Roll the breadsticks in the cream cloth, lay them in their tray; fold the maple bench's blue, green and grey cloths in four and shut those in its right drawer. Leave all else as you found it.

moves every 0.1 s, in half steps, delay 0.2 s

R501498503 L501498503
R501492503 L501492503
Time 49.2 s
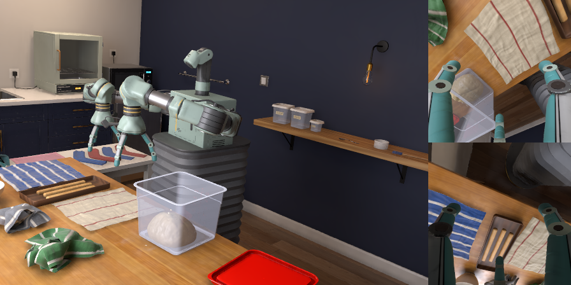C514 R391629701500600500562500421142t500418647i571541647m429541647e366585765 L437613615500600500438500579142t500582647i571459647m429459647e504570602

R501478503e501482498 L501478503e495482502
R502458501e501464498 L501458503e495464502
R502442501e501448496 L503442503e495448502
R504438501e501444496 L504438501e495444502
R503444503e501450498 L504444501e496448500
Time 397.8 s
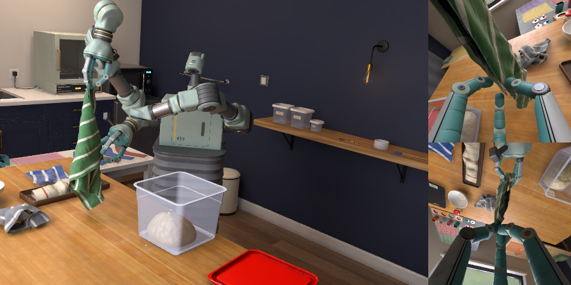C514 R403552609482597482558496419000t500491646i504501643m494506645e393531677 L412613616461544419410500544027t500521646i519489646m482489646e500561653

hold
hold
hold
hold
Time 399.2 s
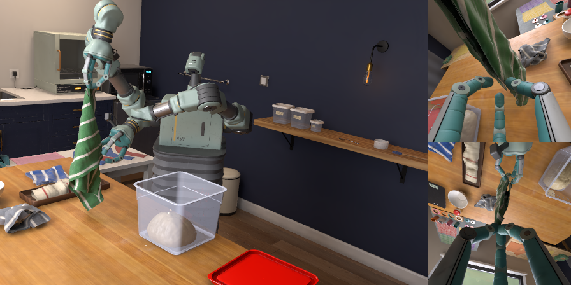C514 R403552609482597482558496419000t500491646i504501643m494506645e393531677 L413614618461544419410500544027t500521646i519489646m482489646e500560653

L510498496
L511498494
L511498494
L511498494
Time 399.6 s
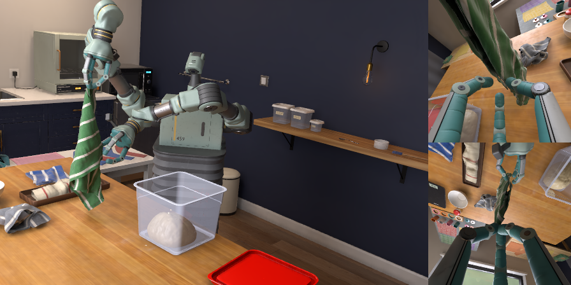C514 R403552609482597482558496419000t500491646i504501643m494506645e393531677 L415614617461544419410500544027t500521646i519489646m482489646e502560652

L511496494
L510496491
L508496490
L508498490
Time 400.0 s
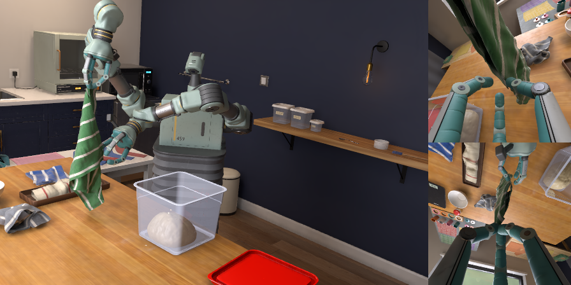C514 R403552609482597482558496419000t500491646i504501643m494506645e393531677 L416614615461544419410500544027t500521646i519489646m482489646e503560651

L506498491
L505498493
hold
hold
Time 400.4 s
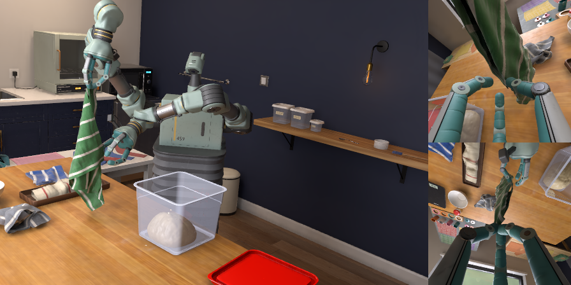C514 R403552609482597482558496419000t500491646i504501643m494506645e393531677 L417614613461544419410500544027t500521646i519489646m482489646e504561651

L504496501
hold
hold
hold
L500498504
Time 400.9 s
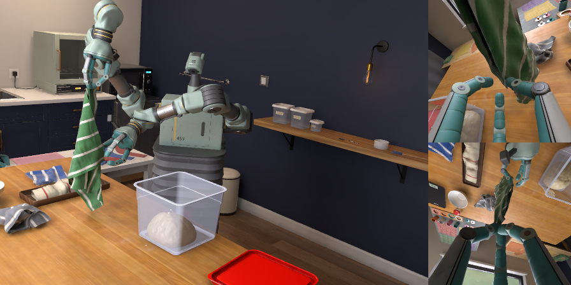C514 R403552609482597482558496419000t500491646i504501643m494506645e393531677 L417614613461544419410500544027t500521646i519489646m482489646e504561651

L498498506
L496498509
L495498513
L492498514
L492498516
L492498514
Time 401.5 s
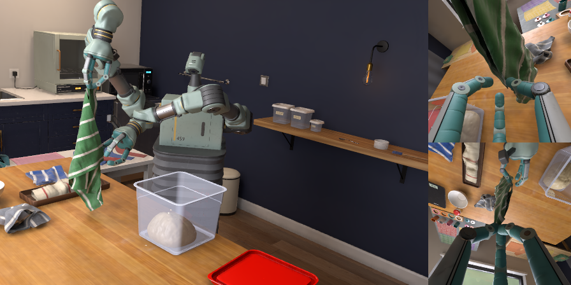C514 R403552609482597482558496419000t500491646i504501643m494506645e393531677 L416614614461544419410500544027t500521646i519489646m482489646e503561651

L492498514
L495498513
L496498511
hold
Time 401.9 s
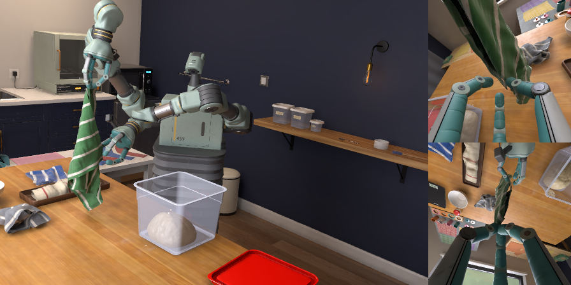C514 R403552609482597482558496419000t500491646i504501643m494506645e393531677 L414615616461544419410500544027t500521646i519489646m482489646e501561652

hold
hold
hold
hold
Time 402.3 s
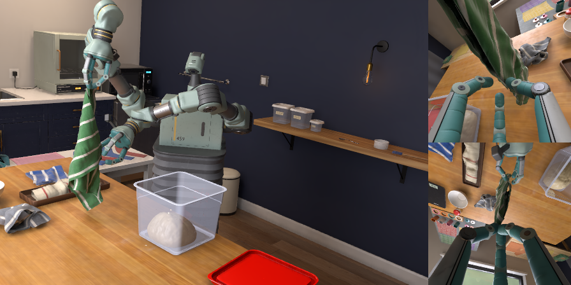C514 R403552609482597482558496419000t500491646i504501643m494506645e393531677 L414615617461544419410500544027t500521646i519489646m482489646e500561653

L501496503t500498500i498501500m502501500
L500496504t500497499i496502498m504502498
L498496506t500498500i497501500m502501500
L497496507i498501499m502501499
L497496507t500496499i495503498m505503498
L497496507t500496501i497502501m502501501
